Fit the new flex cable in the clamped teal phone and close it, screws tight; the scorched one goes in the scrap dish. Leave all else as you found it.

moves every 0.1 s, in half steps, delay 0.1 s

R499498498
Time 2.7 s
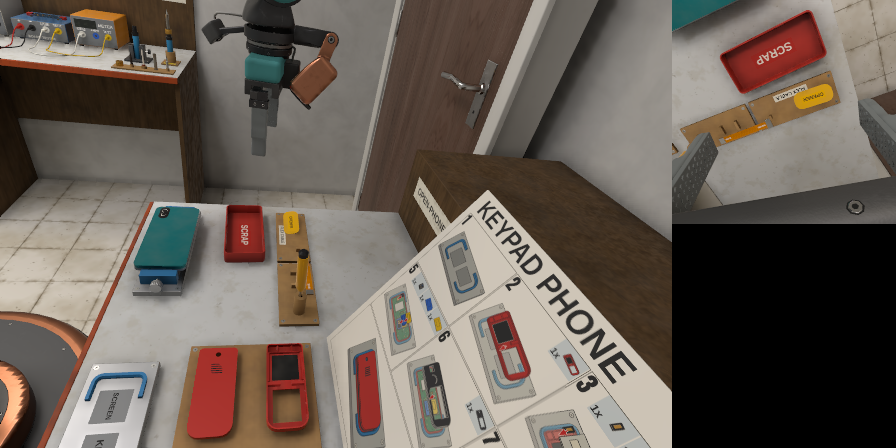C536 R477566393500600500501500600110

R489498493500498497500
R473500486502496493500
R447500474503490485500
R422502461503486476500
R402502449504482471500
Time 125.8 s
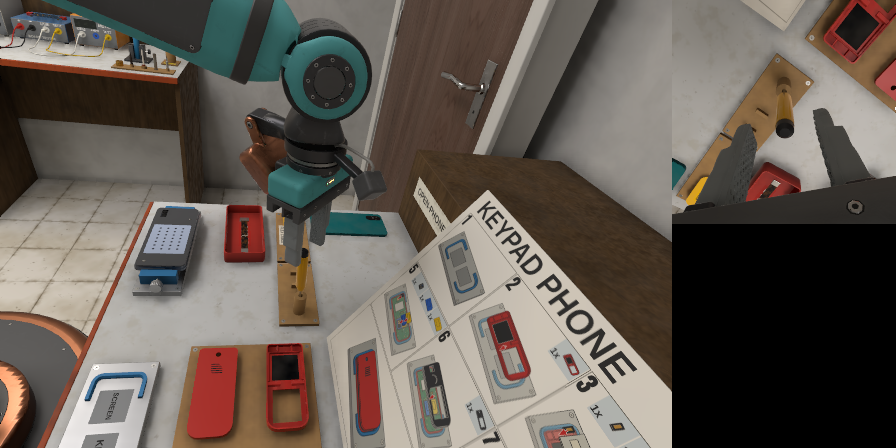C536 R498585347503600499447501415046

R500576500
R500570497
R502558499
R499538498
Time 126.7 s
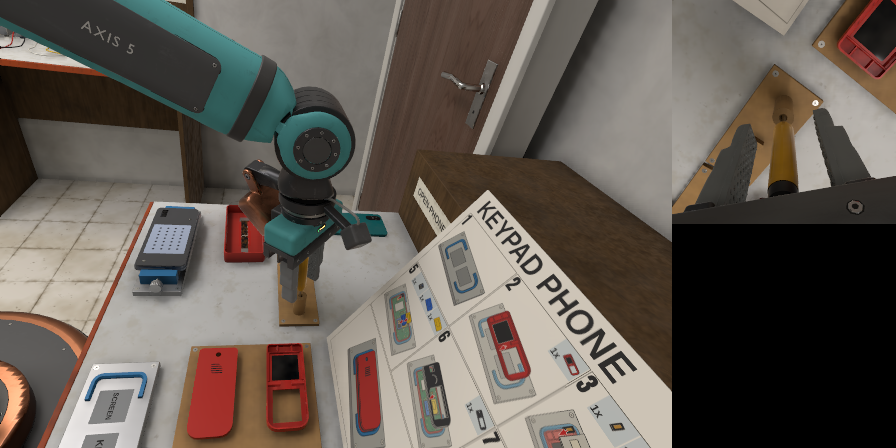C536 R498601347505600499447501415046

R499498498500500500460
R499498498500500500465
hold
hold
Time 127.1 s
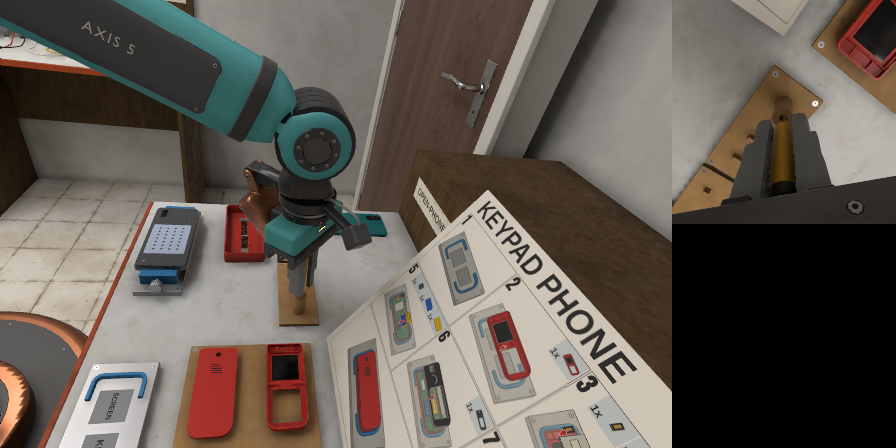C536 R499601347504600499447501415014

hold
R498488501
R497468500
R496446501
R496430501
R487426509500496500500
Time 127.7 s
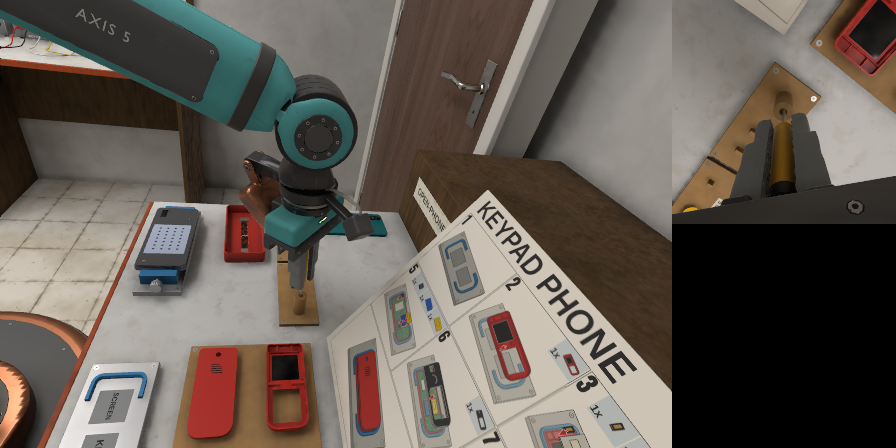C536 R498596347504600499447501415014

R470434520498488501500
R444448539498474501500
R416464561500458503500
R393480581500448503500
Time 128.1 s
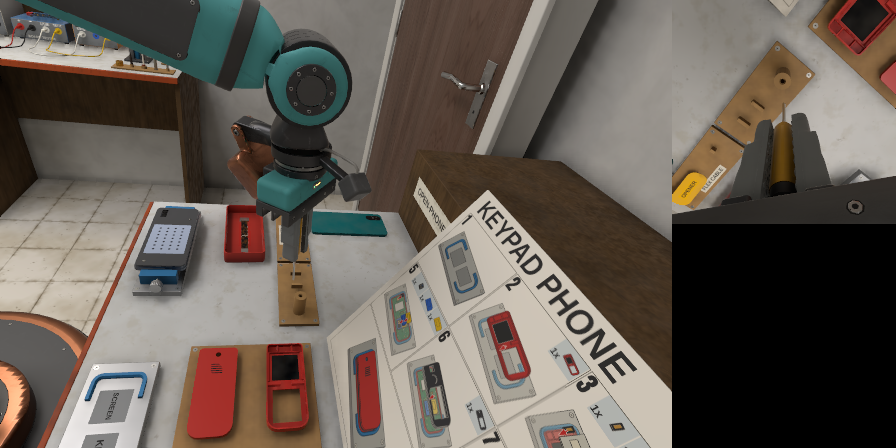C536 R493586350504600499454501411014

R380490591501440504500
R376494595500438506500
R376494595501438504500
R375496593501438504500
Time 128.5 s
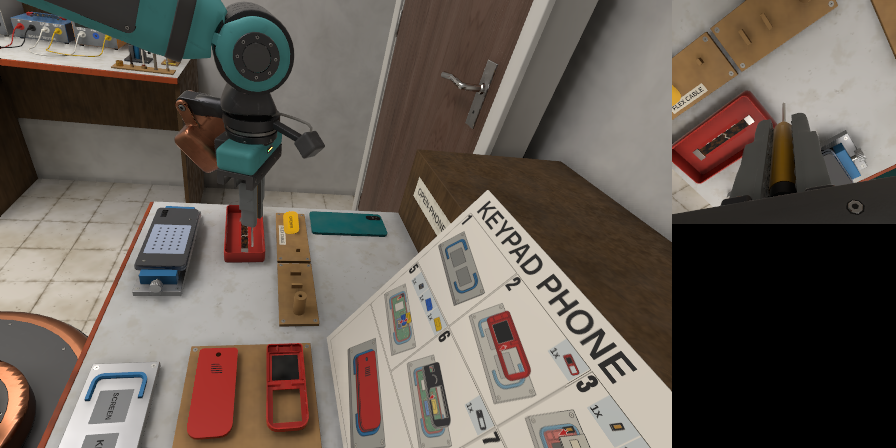C536 R475585364503600499484499401014

R375498593501438504500
R378502591501440504500
R385514587501442504500
R406526569501454504500
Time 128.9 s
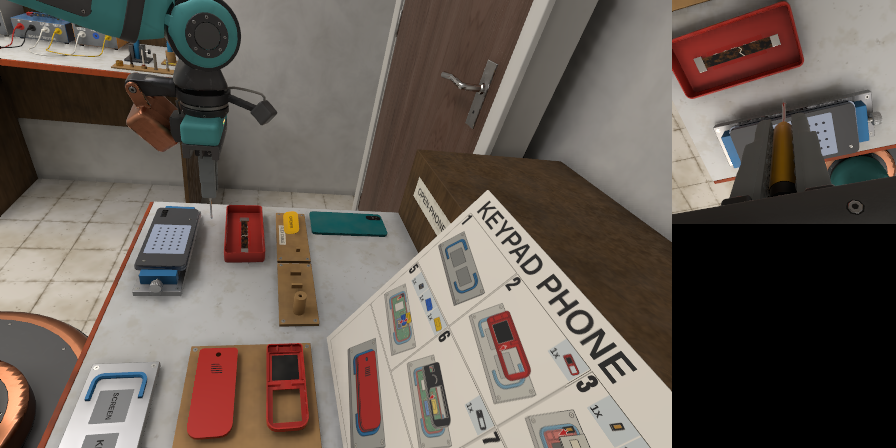C536 R456585379501600499517499402014

R437540546501470502500
R467538523501484502500
R487528509
hold
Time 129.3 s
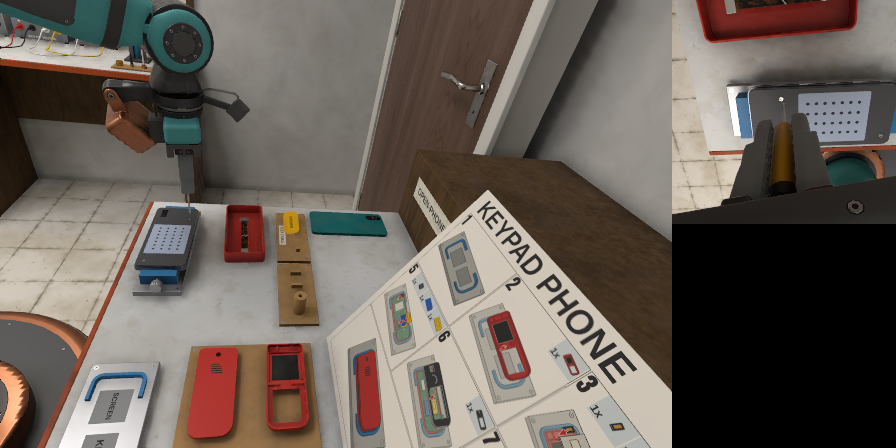C536 R446590386500600500534500406014

hold
hold
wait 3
R498504501
R498512501
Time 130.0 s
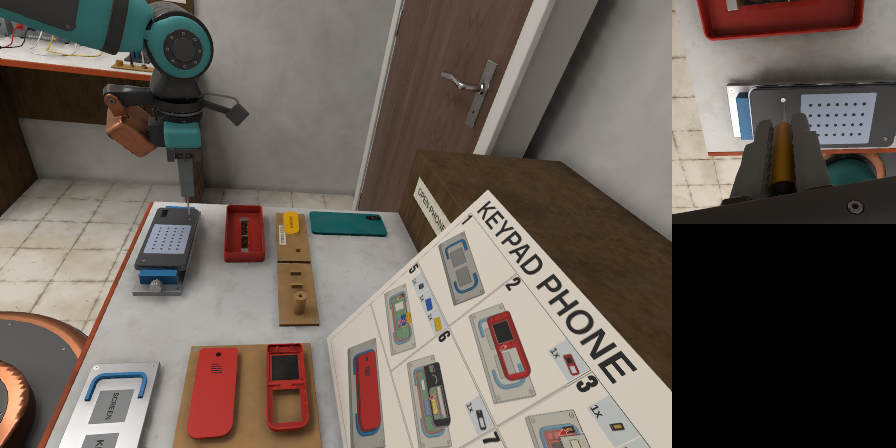C536 R446592387500600500534500406014

R498516501
R497516500500508500500
R499508498500546500500
R497506500500588500500
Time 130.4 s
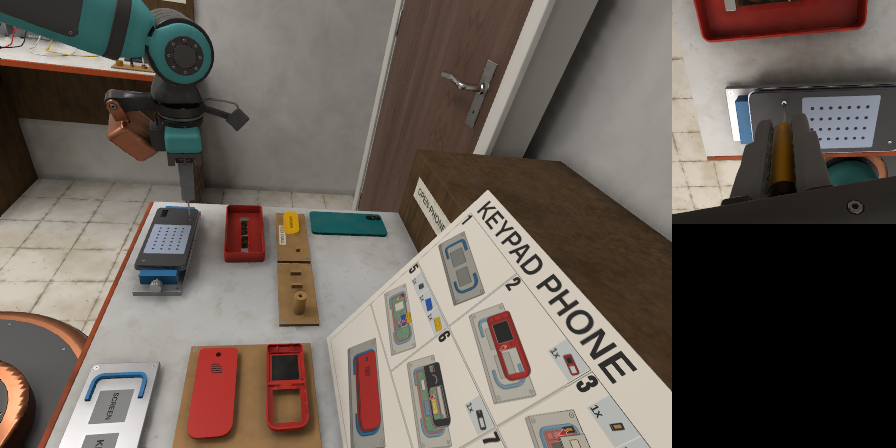C536 R446594387500600500533500405014

R499506498500624500500
R499506498500642500500
R499506498500648500500
R497506500500650500500
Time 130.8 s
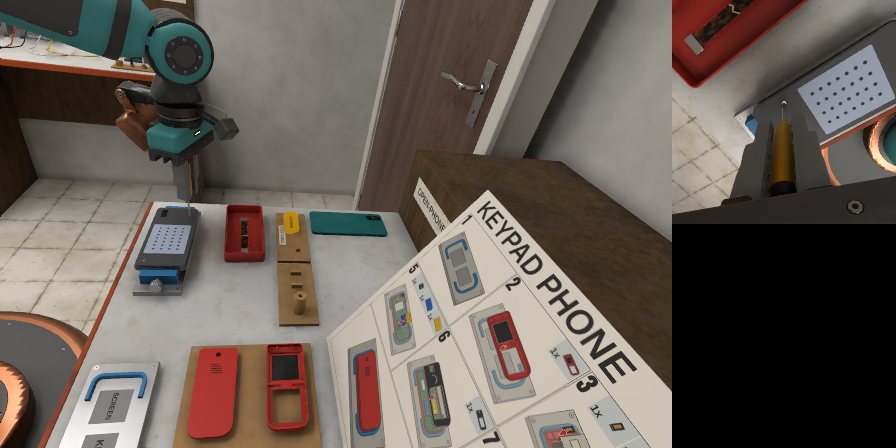C536 R446594387500600500471500404014

R497506500502650499500
R497506500502650499500
R497506500502650499500
R500506500500652500500
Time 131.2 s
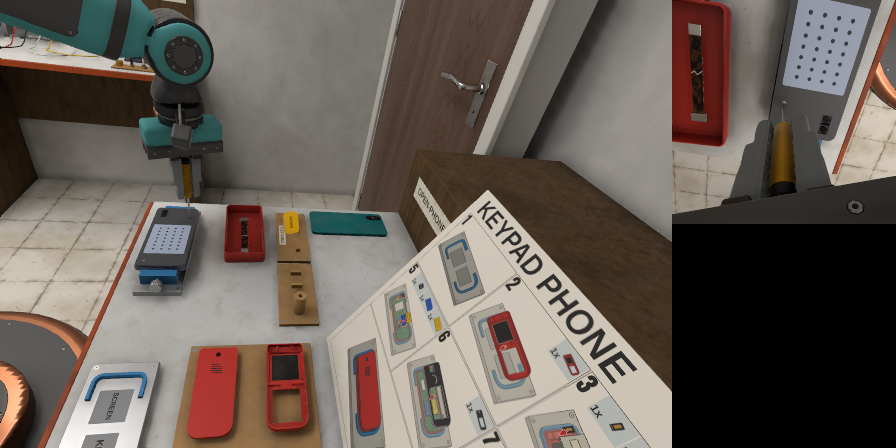C536 R446594387500600500411500455014

R500506500500652500500
R500506500500652500500
R497506500502650499500
R497506500500650497500
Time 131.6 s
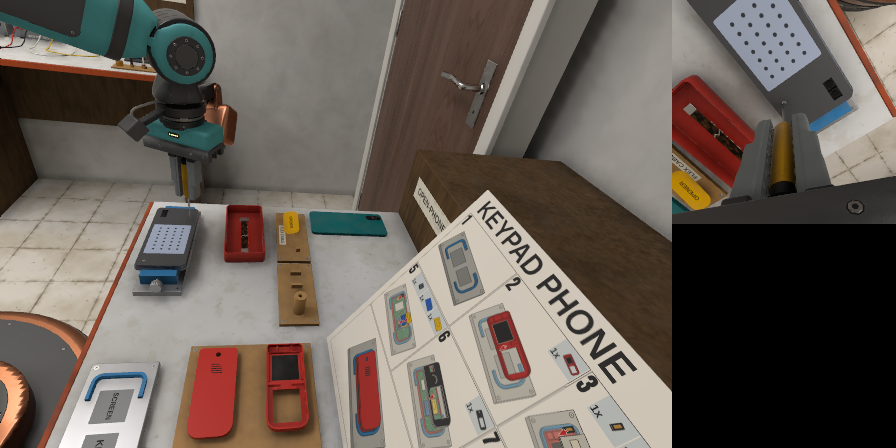C536 R446594387499600500406499535014

R497506500500650497500
R498506501499650498500
R500506500500652500500
R500506500500652500500
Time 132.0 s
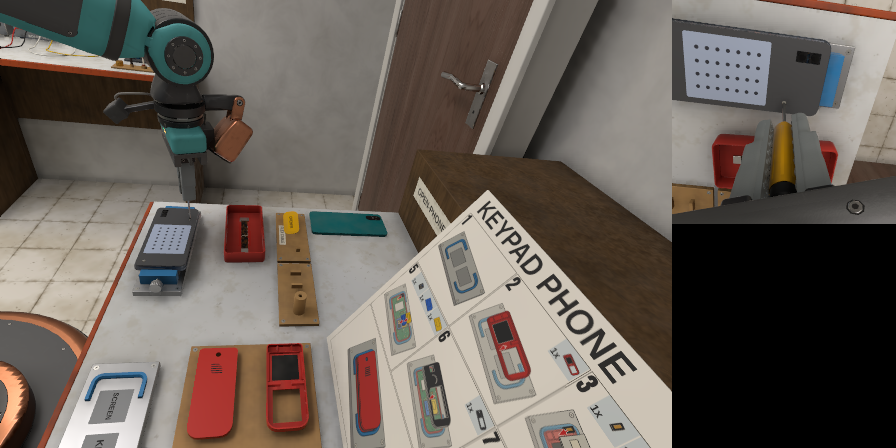C536 R446594387500600500460500592014

R500506500500652500500
R499506498499650498500
R499506498499650498500
R499506498499650498500
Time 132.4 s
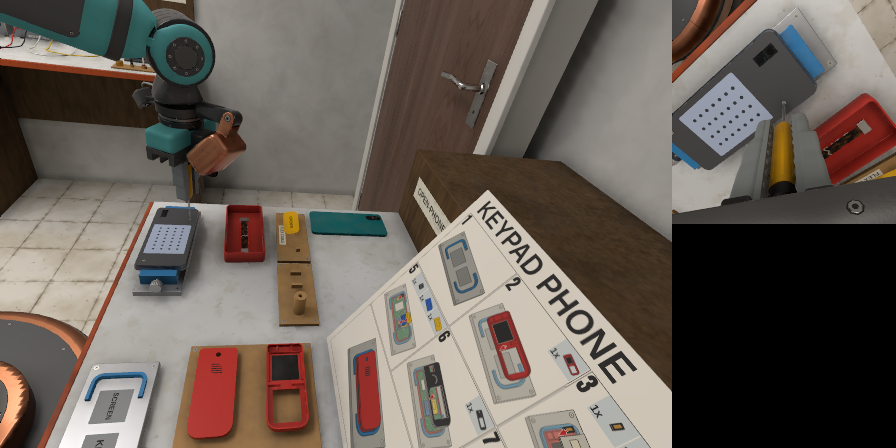C536 R446594387499600500540500592014

R499506498499650498500
R499506498499650498500
R499506498499650498500
R499506498500652500500
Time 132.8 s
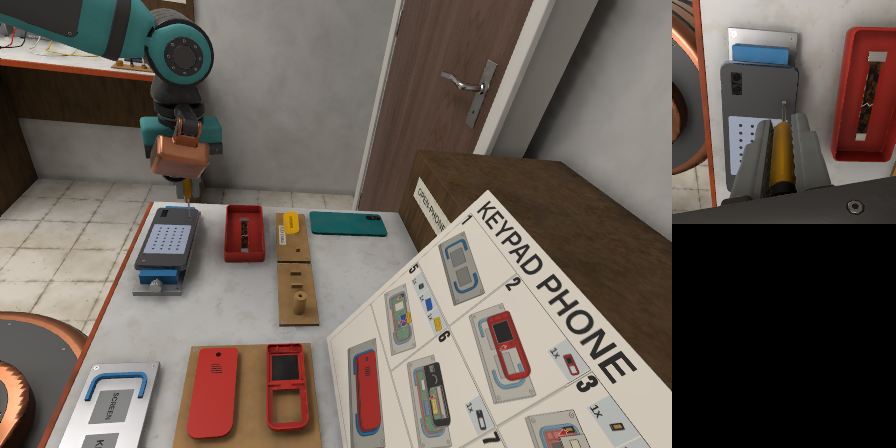C536 R446594387500600500594500535014

R499506498500652500500
R499506498498652501500
R497506500498630501500
R497506500498588501500
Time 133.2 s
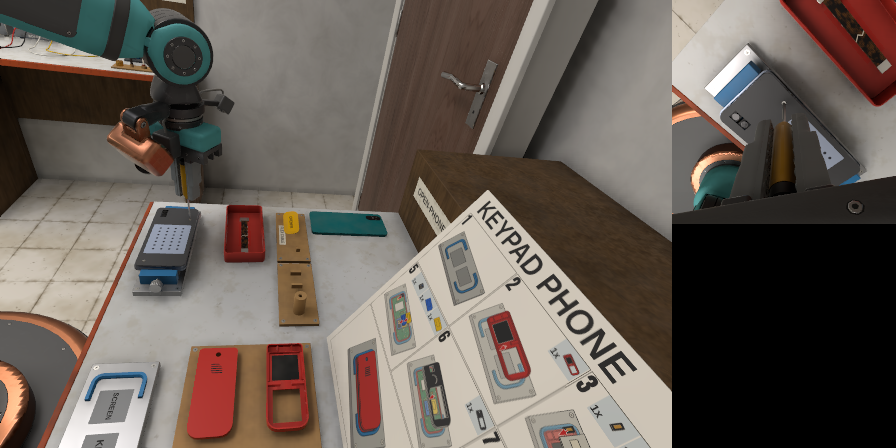C536 R446594387500600500589500455014

hold
hold
R499506498
hold
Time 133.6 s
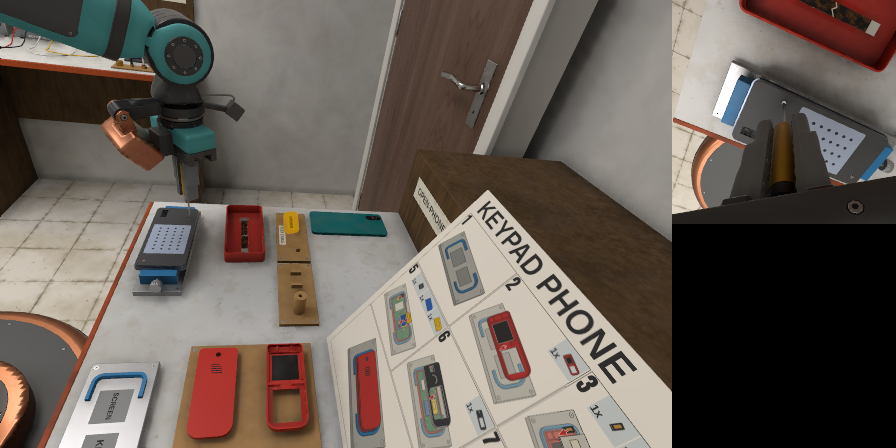C536 R446594387500600500574500432014

hold
R499498498
R497492500500492500500
R497490500500456500500
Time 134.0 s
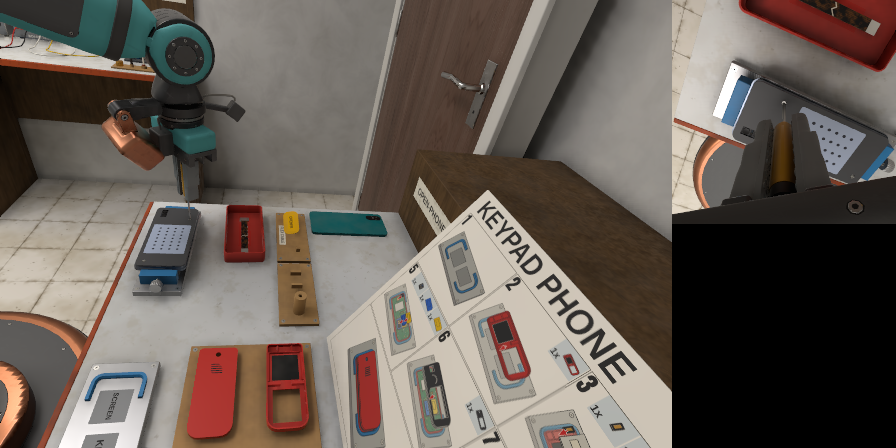C536 R446594387499600500573500432014

R497490500502412499500
R497494500502376499500
R499496498500358500500
R499498498499354498500
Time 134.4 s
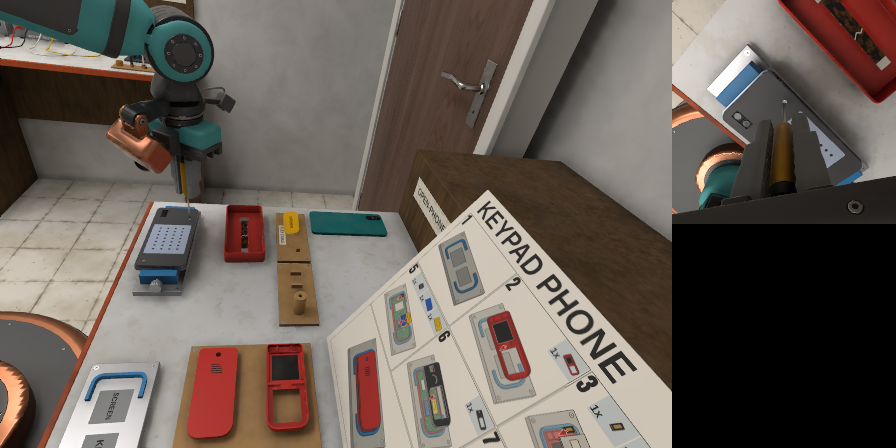C536 R446593387500600501596501471014

R499498498499352498500
R497498500500352497500
R497496500502350499500
R497496500500350500500
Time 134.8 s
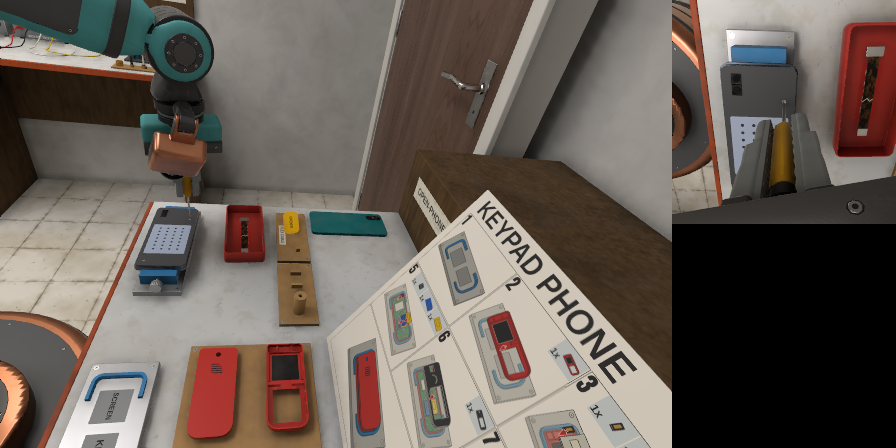C536 R446593387500600500587500549014

R499498498500350500500
R499498498500352500500
R499498498500352500500
R499498498500352500500
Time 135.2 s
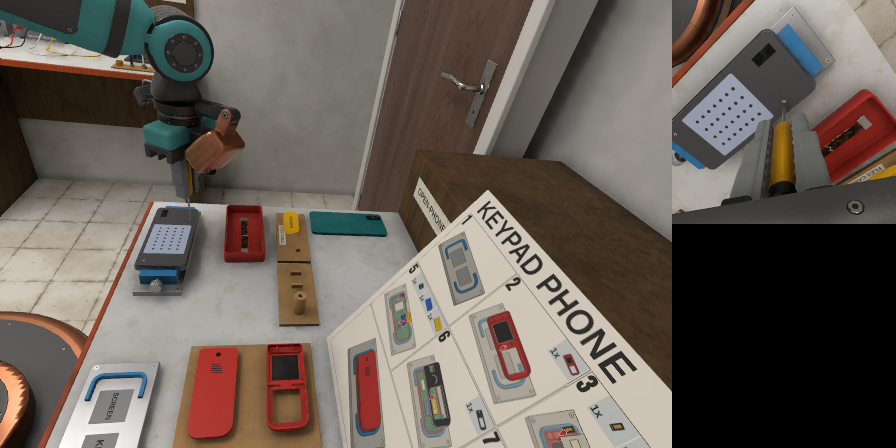C536 R446593387500600500524500597014

R499498498500350500500
R499498498502350499500
R499498498502350499500
R499498498500350500500
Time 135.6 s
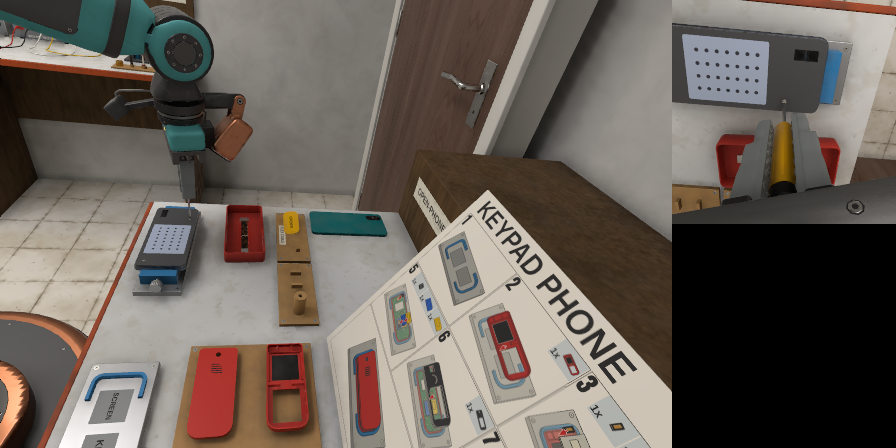C536 R446593387500600500446500584014

R499498498500350500500
R498498501500350500500
R497498500501352502500
R497496500500352500500
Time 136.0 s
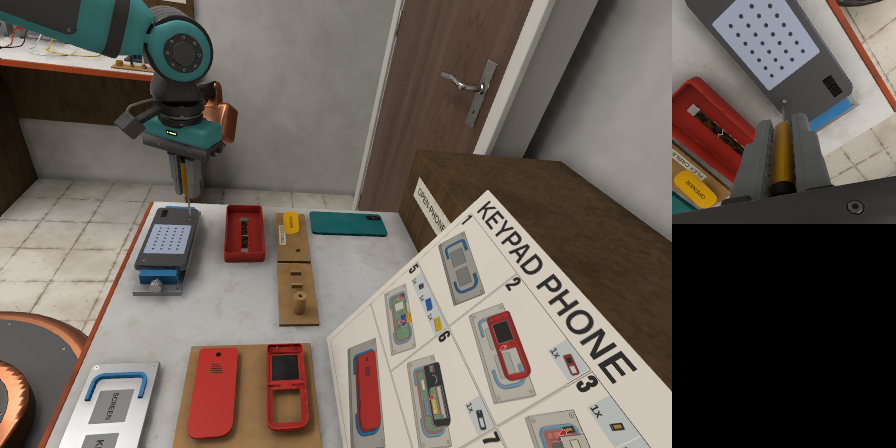C536 R446593387500600500402500519014

R499496498500352500500
R499498498500350500500
R500498500500350500500
R500498500500350500500
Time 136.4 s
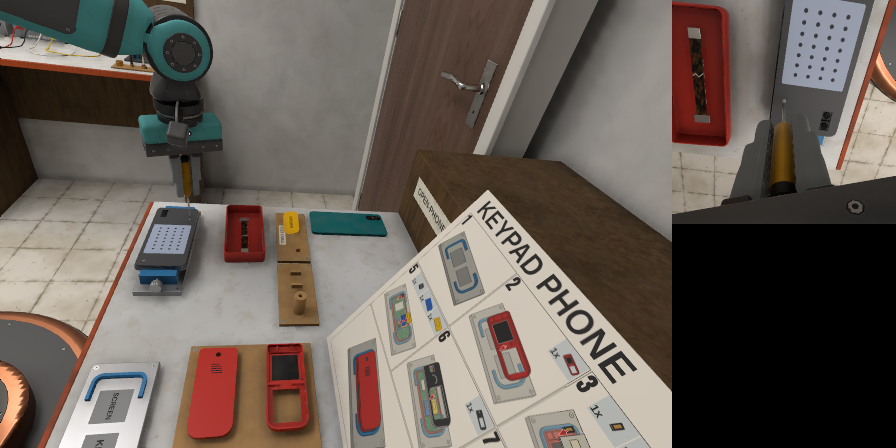C536 R446593387500600500419500442014

R500498500500350500500
R499498498500350500500
R497498500500350500500
R497500500500372500500
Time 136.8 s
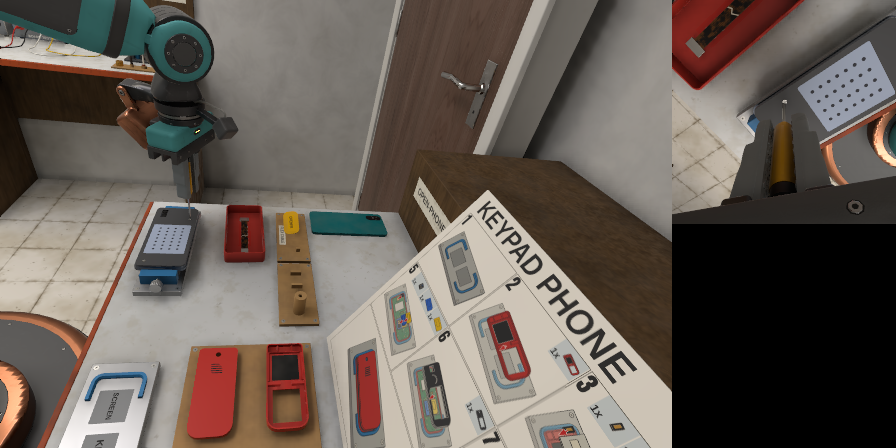C536 R446593387500600501487500401014

R497508500499414498500
R499510498499476498500
R499508498499546498500
R499504498500602500500
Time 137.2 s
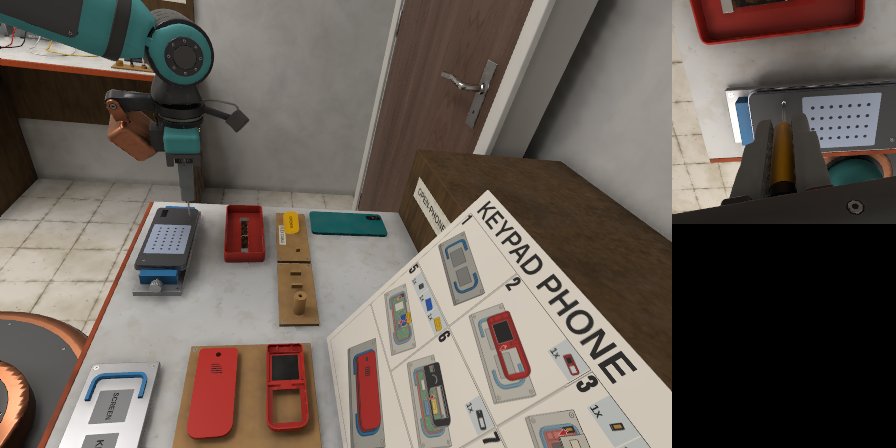C536 R446594387500600500529500404014

R499502498500634500500
R499502498500646500500
R497502500500650500500
R497502500500650500500
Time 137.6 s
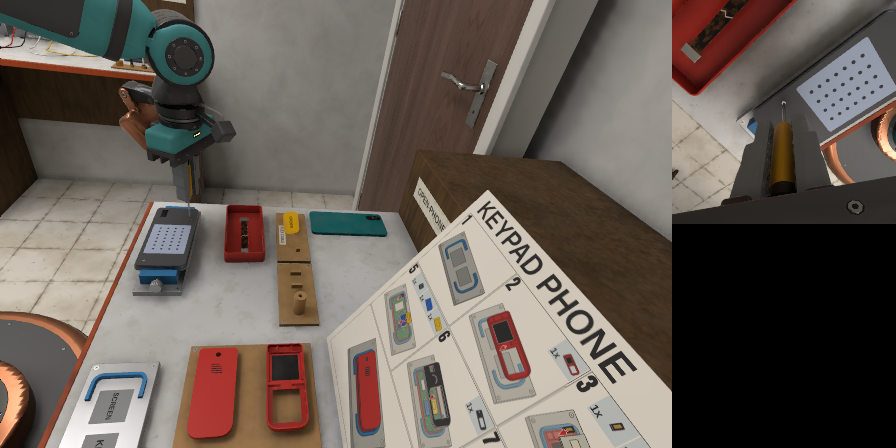C536 R446594387500600500462500407014

R497502500500650500500
R499502498502650499500
R499502498502652499500
R497502500502652499500
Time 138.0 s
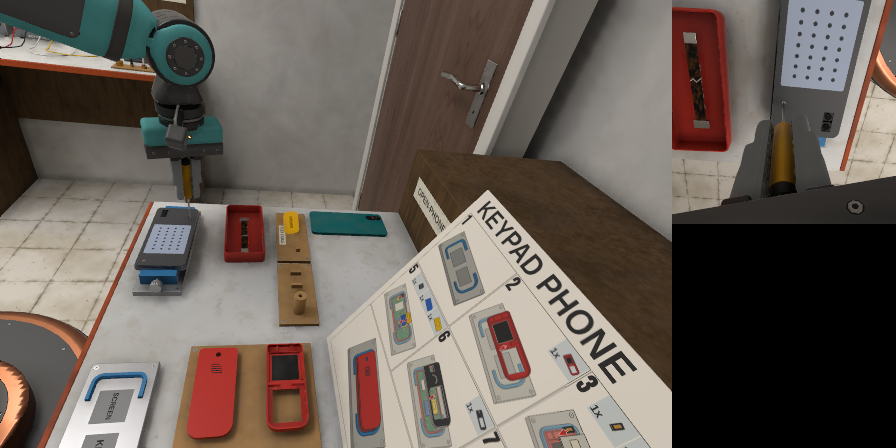C536 R446594387500600500407499463014

R497502500499652498500
R497502500499652498500
R497502500500652500500
R497502500500652500500
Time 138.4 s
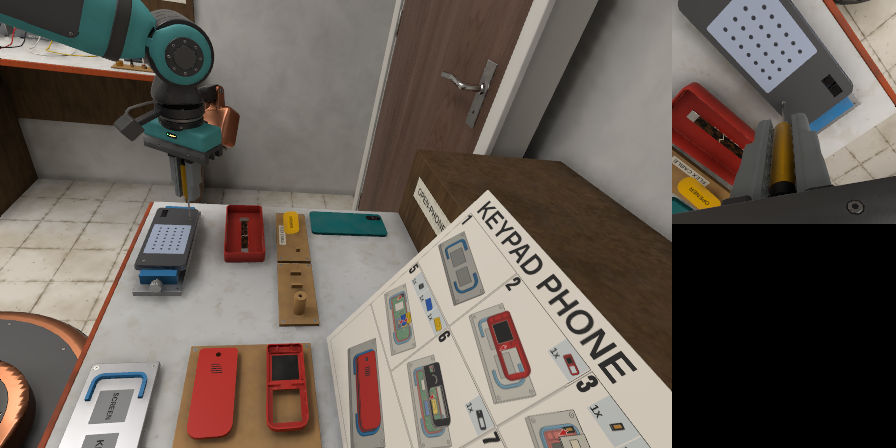C536 R446594387500600500409500542014

R497502500500650500500
R498502501500650500500
R498502501500650500500
R500502500500652500500
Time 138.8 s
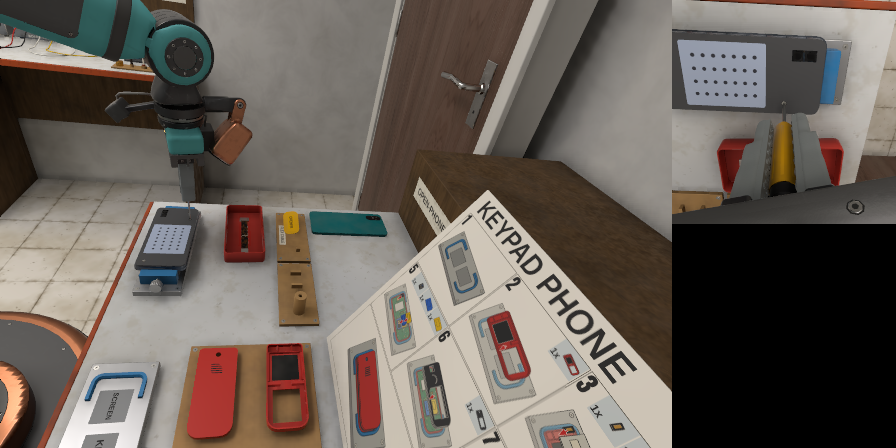C536 R446594387500600500468500595014

R499502498500652500500
R499502498499652498500
R497502500499652498500
R498502501499652498500
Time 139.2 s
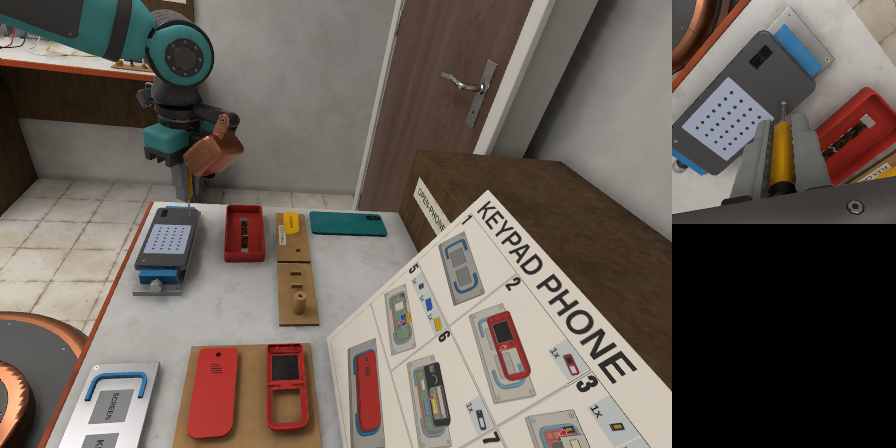C536 R446594387500600500547500588014

R500502500500652500500
R500502500500650500500
R499502498500650500500
R499502498500650500500
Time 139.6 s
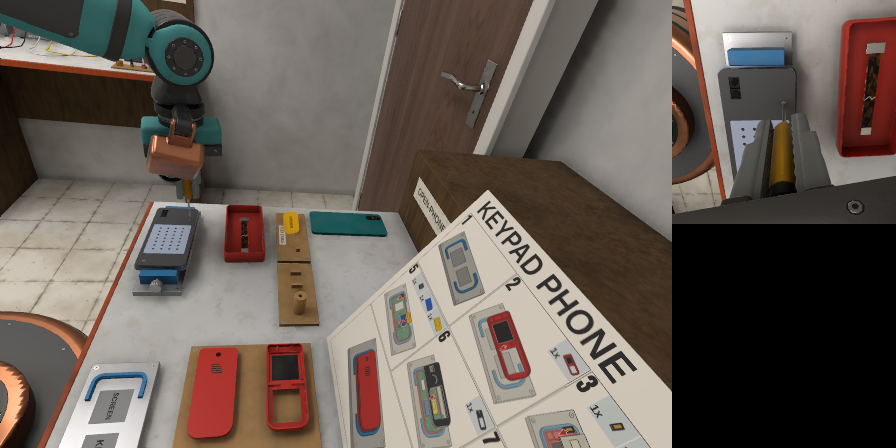C536 R446594387500600500596500526014

R499502498500652500500
R499502498500648500500
R499502498500616500500
hold
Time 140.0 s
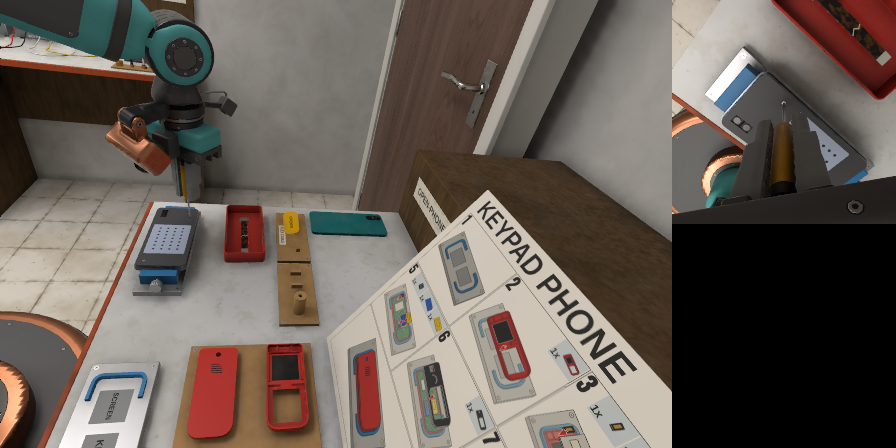C536 R446594387500600500586500449014

R499502498500532500500
hold
hold
hold
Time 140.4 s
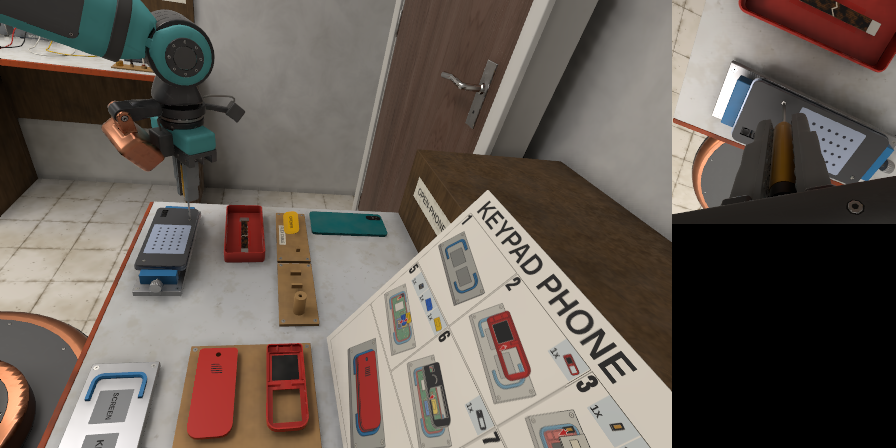C536 R446594387500600500573500432014

hold
R497496500
R497490500500494500500
R497488500500456500500
R497488500500412500500
R499494498500374500500
